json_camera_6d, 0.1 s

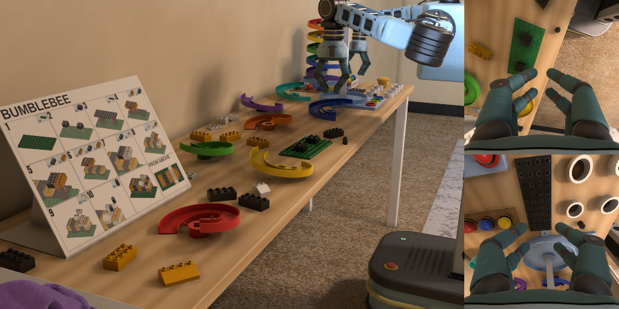R 528 -357 2448, -9 99 14, 84 16 -53, 41, tips 19 -29 131, 19 28 131, -19 28 131, -19 -28 131. L 282 -192 1622, 1 96 29, 98 5 -18, 13, tips 18 15 131, 19 -14 131, -19 -14 131, -19 14 131. Base. Camera 492, 0 -95 -30
{"right": {"position": [0.528, -0.357, 2.448], "rotation": [0.542, -0.072, 0.837, 0.835, 0.156, -0.527], "gripper": 0.041, "thumb": [0.019, -0.029, 0.131], "index": [0.019, 0.028, 0.131], "middle": [-0.019, 0.028, 0.131], "ring": [-0.019, -0.028, 0.131]}, "left": {"position": [0.282, -0.192, 1.622], "rotation": [0.186, -0.288, 0.939, 0.982, 0.047, -0.181], "gripper": 0.013, "thumb": [0.018, 0.015, 0.131], "index": [0.019, -0.014, 0.131], "middle": [-0.019, -0.014, 0.131], "ring": [-0.019, 0.014, 0.131]}, "base": [0.000, 0.000, 0.000]}

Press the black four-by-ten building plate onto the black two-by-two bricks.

{"right": {"position": [0.523, -0.336, 2.461], "rotation": [0.481, -0.074, 0.874, 0.872, 0.144, -0.468], "gripper": 0.041, "thumb": [0.019, -0.029, 0.131], "index": [0.019, 0.028, 0.131], "middle": [-0.019, 0.028, 0.131], "ring": [-0.019, -0.028, 0.131]}, "left": {"position": [0.282, -0.192, 1.622], "rotation": [0.186, -0.288, 0.939, 0.982, 0.046, -0.181], "gripper": 0.013, "thumb": [0.018, 0.015, 0.132], "index": [0.019, -0.014, 0.130], "middle": [-0.019, -0.014, 0.131], "ring": [-0.019, 0.015, 0.132]}, "base": [0.000, 0.000, 0.000]}
